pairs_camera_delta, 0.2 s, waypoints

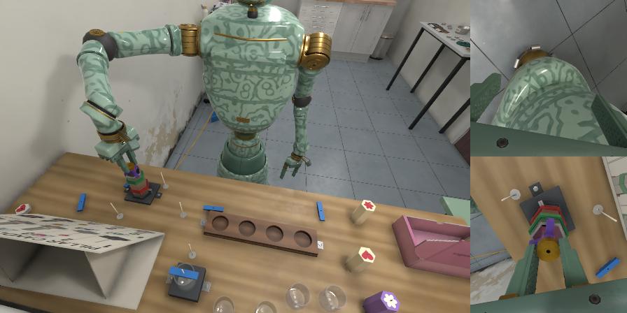R -335 27 688, -3 69 72, -37 67 -65, 26. L 327 119 1347, -27 87 41, -77 6 -64, 110. Base. Camera 1522, 3 -69 -72

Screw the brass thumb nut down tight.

R: position x=+2 y=-1 z=+0 rotation rx=+0.0 ry=-0.3 rz=-0.4 grip=+12 | L: position x=+0 y=+0 z=+0 | base forward=+0 left=+0 turn_left=+0.0
